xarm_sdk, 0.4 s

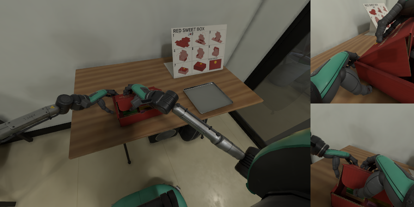R 525 -57 815, 27 48 -84, 94 6 33, 65, tips 13 6 125, 21 85 126, 5 88 126, -12 90 121, -27 89 109. L 590 11 737, -8 -54 -84, -79 54 -27, 71, tips 15 -4 125, 21 -91 125, 4 -89 126, -13 -90 122, -27 -90 109. Base. Head -20 41. Camera 153 -28 1245, 58 -25 -77, -33 -94 6
right.set_servo_cartesian([525.4, -56.8, 814.6, 158.5, -25.6, 103.1])
right.set_gripper_position(579)
right.move_thumb(13.0, 6.3, 124.7)
right.move_index(21.4, 85.4, 125.6)
right.move_middle(4.6, 87.8, 125.6)
right.move_ring(-12.1, 89.5, 121.3)
right.move_little(-27.4, 89.2, 109.2)
left.set_servo_cartesian([589.6, 10.6, 737.3, -162.2, -28.2, -133.0])
left.set_gripper_position(629)
left.move_thumb(14.9, -4.1, 124.5)
left.move_index(20.9, -91.0, 125.0)
left.move_middle(3.8, -89.2, 125.5)
left.move_ring(-12.6, -90.0, 121.9)
left.move_little(-27.3, -90.1, 108.9)
base.move(0.0, 0.0, 0.0)
head.move(-19.6, 41.4)

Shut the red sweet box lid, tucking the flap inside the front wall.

right.set_servo_cartesian([521.6, -56.8, 803.2, 164.3, -27.0, 100.5])
right.set_gripper_position(431)
right.move_thumb(14.9, 14.3, 124.8)
right.move_index(21.4, 82.4, 125.6)
right.move_middle(4.4, 85.6, 125.7)
right.move_ring(-12.8, 87.5, 121.2)
right.move_little(-27.4, 83.2, 109.2)
left.set_servo_cartesian([589.0, 10.3, 737.0, -162.2, -28.2, -133.2])
left.set_gripper_position(603)
left.move_thumb(14.9, -4.2, 124.6)
left.move_index(21.8, -85.3, 125.1)
left.move_middle(3.8, -89.4, 125.6)
left.move_ring(-12.6, -89.9, 121.9)
left.move_little(-27.8, -92.0, 108.8)
base.move(-0.1, 0.0, 0.0)
